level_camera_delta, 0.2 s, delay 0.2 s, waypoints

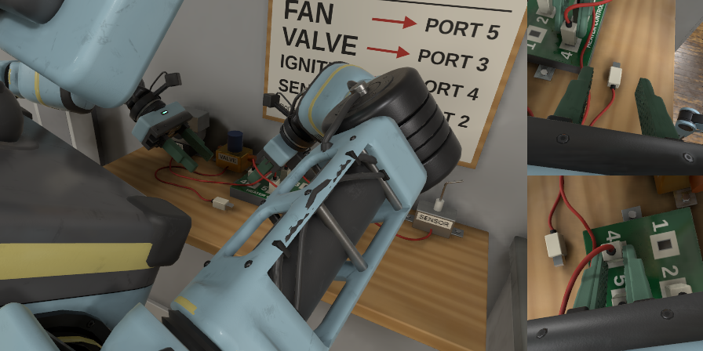R 7 382 681, -51 81 27, 47 0 88, 17. L -109 344 663, 74 57 -35, -43 0 -90, 44. Base. Camera 433, 2 49 87, 100 -5 0

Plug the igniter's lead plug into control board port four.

R501520501500500498483 L500500500500500500500 B500500500
